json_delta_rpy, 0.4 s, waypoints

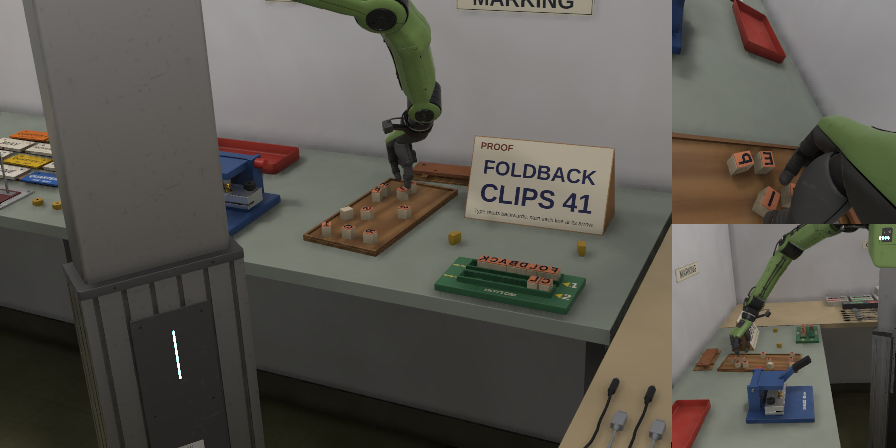R 177 -619 58, -1 -4 -100, 100 -10 -1, 17, tips 15 25 125, 15 70 126, 7 43 74, -10 40 66. Base. Camera -1493 324 813, 83 -39 -41, -45 -89 -6

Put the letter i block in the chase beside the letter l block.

{"arm": {"position": {"x": 6.8, "y": -0.5, "z": -18.6}, "rotation": {"roll": -6.8, "pitch": 0.4, "yaw": -0.1}, "grip": 0.17, "thumb": {"thumb_x": 0.1, "thumb_y": 0.1, "thumb_z": 0.0}, "index": {"index_x": 0.0, "index_y": -0.3, "index_z": 0.0}, "middle": {"middle_x": 0.0, "middle_y": 0.1, "middle_z": -0.1}, "ring": {"ring_x": 0.0, "ring_y": 0.1, "ring_z": -0.1}}}
